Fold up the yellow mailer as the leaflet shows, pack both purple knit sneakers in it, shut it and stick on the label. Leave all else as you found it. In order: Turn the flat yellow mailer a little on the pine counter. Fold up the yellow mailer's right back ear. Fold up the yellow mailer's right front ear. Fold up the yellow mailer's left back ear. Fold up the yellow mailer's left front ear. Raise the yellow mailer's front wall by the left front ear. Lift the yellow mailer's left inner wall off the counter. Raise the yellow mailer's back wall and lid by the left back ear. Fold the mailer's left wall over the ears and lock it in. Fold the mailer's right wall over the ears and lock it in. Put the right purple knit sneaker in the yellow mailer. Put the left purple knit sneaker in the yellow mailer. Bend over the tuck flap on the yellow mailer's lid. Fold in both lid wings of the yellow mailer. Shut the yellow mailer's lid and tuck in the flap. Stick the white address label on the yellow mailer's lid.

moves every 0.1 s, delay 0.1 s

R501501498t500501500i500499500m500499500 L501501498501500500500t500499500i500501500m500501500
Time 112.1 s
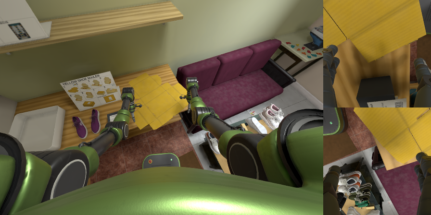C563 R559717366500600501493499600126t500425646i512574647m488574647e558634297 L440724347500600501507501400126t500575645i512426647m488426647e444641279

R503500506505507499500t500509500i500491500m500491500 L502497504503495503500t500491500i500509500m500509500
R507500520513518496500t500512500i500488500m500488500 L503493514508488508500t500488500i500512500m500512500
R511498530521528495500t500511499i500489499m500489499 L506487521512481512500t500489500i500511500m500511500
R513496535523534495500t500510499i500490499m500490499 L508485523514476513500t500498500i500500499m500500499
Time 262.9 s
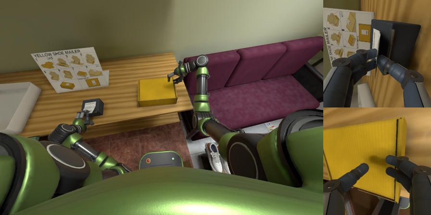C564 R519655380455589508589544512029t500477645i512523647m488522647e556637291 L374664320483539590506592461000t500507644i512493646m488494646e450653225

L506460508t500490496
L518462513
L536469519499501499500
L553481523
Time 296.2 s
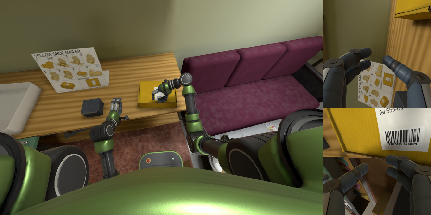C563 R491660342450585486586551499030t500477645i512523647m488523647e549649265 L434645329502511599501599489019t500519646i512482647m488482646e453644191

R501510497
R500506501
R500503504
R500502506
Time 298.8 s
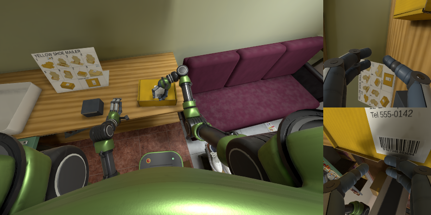C563 R492663350455579459587550501028t500477645i512520646m488522646e546641285 L434645329502511599501599489019t500519646i512482647m488482646e453644191

R500501508i500504502
R500501506i500505502
R500501505
Ri500506501
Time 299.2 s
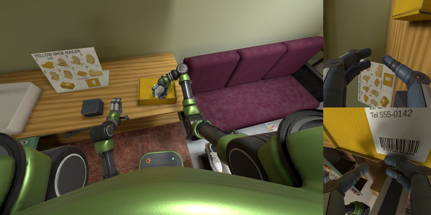C563 R492663352455579459587550501028t500477645i512521646m488522646e546640287 L434645329502511599501599489019t500519646i512482647m488482646e453644191

hold
hold
hold
Ri500506502 L506501512494496491500
Ri500507502 L511502525487491483500
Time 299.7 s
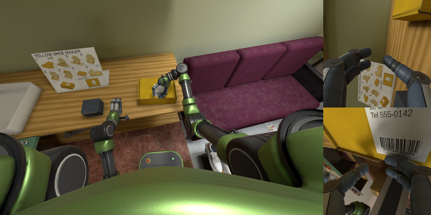C563 R491663353455579459587549501028t500477645i512521646m488522646e546639288 L434645329502512599501599488019t500519646i512482647m488482646e453645192

L516501536482487476500
L517502539481486475500
L518501539481486474500
L518501539481486474500
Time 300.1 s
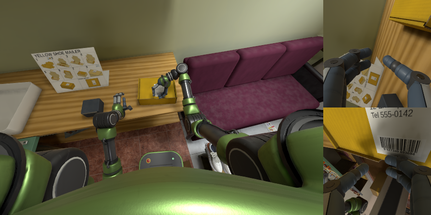C563 R492663353455579459587549501028t500477645i512521647m488522646e546639288 L438645339494528596526593474019t500519646i512482647m488482646e446651209

Ri500508501 L517501538481486474500
L516501539481486474500
L516501539481486474500
Ri500508502 L516501539481487474500
